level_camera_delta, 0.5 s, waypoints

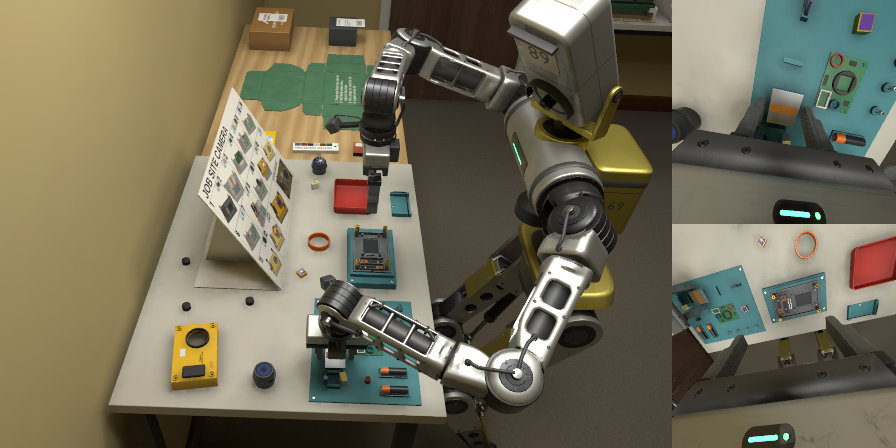R 99 706 900, 0 100 0, 3 0 100, 110. L 34 920 652, 0 98 22, 100 0 0, 50. Base. Camera 942, 3 67 74, 100 -4 0

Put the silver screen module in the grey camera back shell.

R500500500 L500501500500500500485 B500500500
